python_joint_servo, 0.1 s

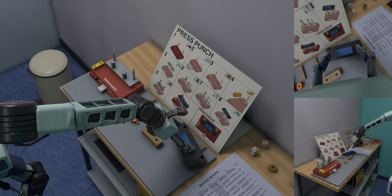R joints 66 57 57 94 109 -28 28, 653 -285 100, 56 -8 -82, -14 -99 0, 96. Torso joints 369. Base. Camera 210 -821 1117, 31 56 -76, 87 -49 0
arm.servo_j([1.161, 0.989, 0.987, 1.636, 1.897, -0.484, 0.495])
arm.gripper.move(0.096)
torso.move(0.369)
base.move(0.000, 0.000, 0.000)

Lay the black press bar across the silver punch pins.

arm.servo_j([1.152, 0.988, 0.973, 1.639, 1.880, -0.470, 0.514])
